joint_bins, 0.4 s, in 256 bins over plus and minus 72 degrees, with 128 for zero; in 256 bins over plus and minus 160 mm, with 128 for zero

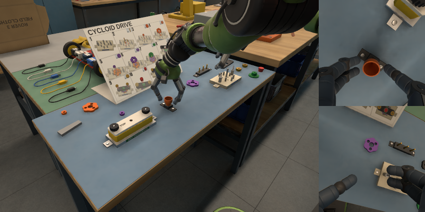R joints 31 -18 109 33 -95 37, 391 -317 131, 45 -13 -88, 21 -95 25, 49, tips 0 -34 131, 12 33 132, -12 33 132. L joints -44 22 49 -40 -58 -100, 489 -102 42, -3 -1 -100, 95 30 -4, 44, tips 0 31 145, 12 -30 146, -12 -30 146. Torso joints 826. Base. Camera 151 449 449, 47 -68 -56, -83 -56 0

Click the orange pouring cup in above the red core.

128 128 128 128 128 128 100 128 128 128 128 128 128 128 128 128 128 128 128 128 128 128 60 128 123 128 128 132 128 128 132 128 128 128 128 128
